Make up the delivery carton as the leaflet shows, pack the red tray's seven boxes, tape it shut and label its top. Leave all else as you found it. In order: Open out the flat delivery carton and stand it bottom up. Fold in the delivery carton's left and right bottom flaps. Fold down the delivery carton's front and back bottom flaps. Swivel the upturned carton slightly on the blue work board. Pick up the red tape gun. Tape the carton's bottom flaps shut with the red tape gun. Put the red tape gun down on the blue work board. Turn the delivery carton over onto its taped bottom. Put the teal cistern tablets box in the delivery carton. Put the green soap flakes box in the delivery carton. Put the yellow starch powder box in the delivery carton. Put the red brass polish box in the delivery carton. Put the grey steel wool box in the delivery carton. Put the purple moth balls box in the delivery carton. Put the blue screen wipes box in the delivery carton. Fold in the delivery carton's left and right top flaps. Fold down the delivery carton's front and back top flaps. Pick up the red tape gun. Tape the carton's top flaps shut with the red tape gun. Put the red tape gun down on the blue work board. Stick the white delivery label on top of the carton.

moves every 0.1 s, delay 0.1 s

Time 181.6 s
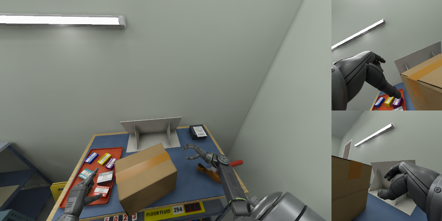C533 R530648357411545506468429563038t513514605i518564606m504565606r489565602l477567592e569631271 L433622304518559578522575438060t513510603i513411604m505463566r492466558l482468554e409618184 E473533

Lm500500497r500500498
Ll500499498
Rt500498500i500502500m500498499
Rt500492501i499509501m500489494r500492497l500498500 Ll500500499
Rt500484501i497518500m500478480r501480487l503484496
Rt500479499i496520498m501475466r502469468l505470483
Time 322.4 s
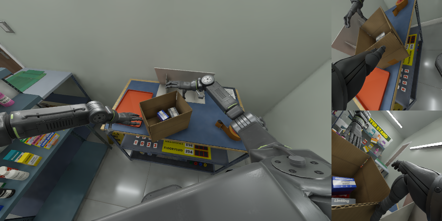C552 R514623380446584508417446513081t512469589i517610590m503610591r489611588l474605571e580596306 L449634325490599492424488436022t546413562i522380581m504375591r485379582l467397572e389554267 E484551

R499499497500499499500 L500499499
R491501491500492495500 L507499502500501500500m500500499
R481504483499484490500 L516498505m500500499
R472508476500478486500 L524500508
R469512473500475484500e476483521 L526503510m500500499
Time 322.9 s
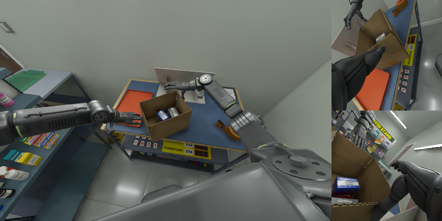C552 R511624378451587504413450505081t512469589i517610590m503610591r489611588l474605571e578595308 L452634326490599492424487437023t546413562i522380581m504374589r485379582l467397572e390555269 E484551

R470516473502474483500e475480522 L527508510m501496495
R475519474503474484500e474479521 L527514510m501495493
R480521477504477486500t503500500e475483517 L526521510m501494492
R484521480504480487500t504499500e476487513 L523526509m501493491
R487521485504487488500e481491509 L518529506m502493490
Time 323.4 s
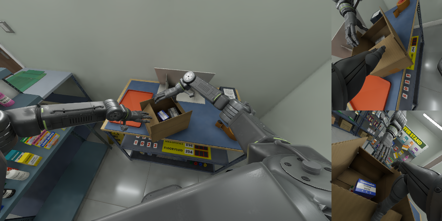C552 R500633366475596492409473469081t511469589i517610590m503610591r489611588l474605571e568588316 L463639331491599492424488436022t546413562i522380581m503376592r485379582l467397572e399559277 E484551

R489522489505494489500e485496506 L511528502m502493490
R490525492505499489500 L496506496m502494490
R491527494505500489500t502500501 L481478489m502494490
R494527495504501491500t503500500 L472458485499500501500e473471481
R496525496504501493500 L471450482m502499495e472466478
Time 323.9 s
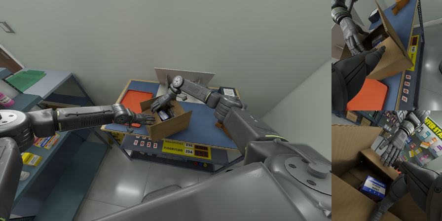C552 R495645362495600497410495456081t513468589i517610590m503611590r489611588l474605571e560586318 L463642331491599493424488436026t546413562i522380581m504369581r485379582l467397572e398559276 E484551

R498519497 L484448478499496501500m500501502e477465479
Rt502501500 L502450474499492501500m499502504
Rm500500501 L521458469499487501500m499502505
L535469464499484501500m499502504
R501503498m500499502 L545483460499481500500m500502504
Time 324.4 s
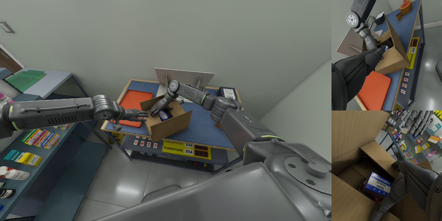C552 R495650362500600500410500456081t512469588i517610590m503611590r489611588l474605571e558587319 L463622321490599490431487428025t546413562i522380581m504370583r485379582l467397572e392547271 E484551

Ri501500499m500499502 L549492459499480500500m500501502
Rt502501501 L550503462499480500500
L548512468498481501500e540518534
L544526478496482501500
Rt503501502i499500501 L537536488495484502500
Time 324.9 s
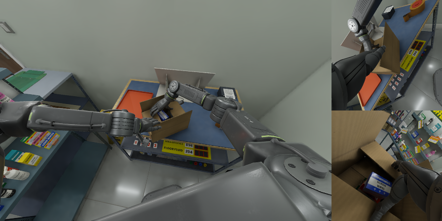C552 R495650362500600500410500457081t512469588i518610589m503612590r489611588l474605571e558587319 L484621305493599486456484412024t546413562i522380581m504371586r485379582l467397572e407554284 E484551

Rm500498502 L520528504495489501500
L502512519
Rm500497502 L489504529
L483505533501500500500r500499500l499499499e492496496
Rm501497502 L482513534r498498499e495500497
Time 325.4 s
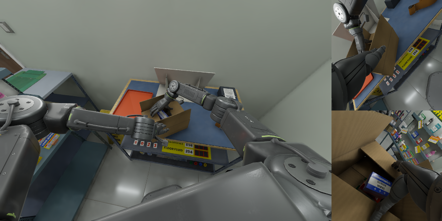C552 R494650362500600500410500457081t512469589i517610590m503612591r489611588l474605571e558587319 L489630310493598480467479408024t546413562i522380581m504371586r488381584l467398572e412559287 E484551

Rm501497502 L483521534
Rt504500501 L486528529r496496495
R501500499t504500500 L488533523r495495494
R504482499t504500500m502496502 L491530515r495496495
R508460500 L495524508m498499499r497499499
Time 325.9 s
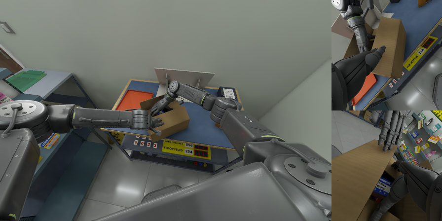C552 R495650362500600500410500457081t514469590i517610590m503611591r489611588l474605571e559587319 L483641323493598481467480408024t546413562i522380581m506372586r486378581l466396571e412564286 E484551

R510441500t499500500m501500500e526470509 L498515503r500501501
R511439499t498500500m499502499e525460511 Lm496499499
R508456499499500500500t497500499e515467509 Lm495499499
R504478499
R500493500m500501499 Lm495499498
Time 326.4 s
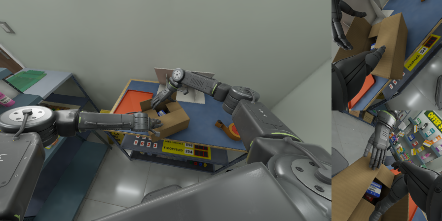C552 R498628362500600501410500457081t513469589i517610590m503610592r489611588l474605571e569574322 L482645324493598482467481408024t546413562i522380581m505372586r485378582l466396571e412567286 E484551

hold
Lm495499498
Lm494499499
hold
R502499502500506502500
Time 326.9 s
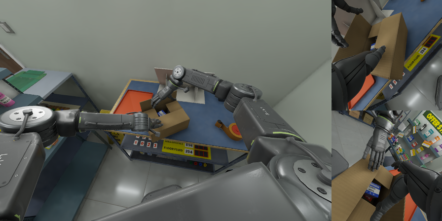C552 R498628362500600500410500457081t512469588i517610590m504611591r489611588l474605571e568574322 L482645324493598482467481408024t546413562i522380581m505372586r485378582l466396571e412567286 E484551

R505498509500518505500 Lm494499499
R507497514500529509500
R507497517500535511500
R505496518501537512500
R503496518501538512500e526501488
